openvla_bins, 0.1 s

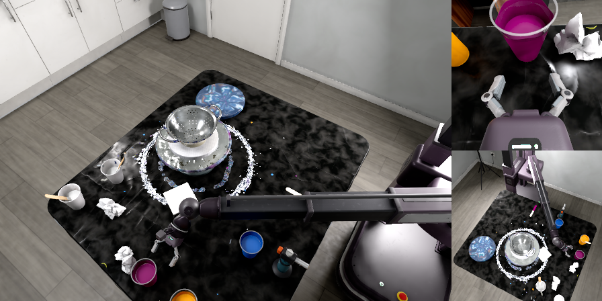R -216 367 1014, -48 87 2, -81 -46 36, 70. Camera 1058, 0 -62 -79

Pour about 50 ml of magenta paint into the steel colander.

123 132 124 128 128 128 254
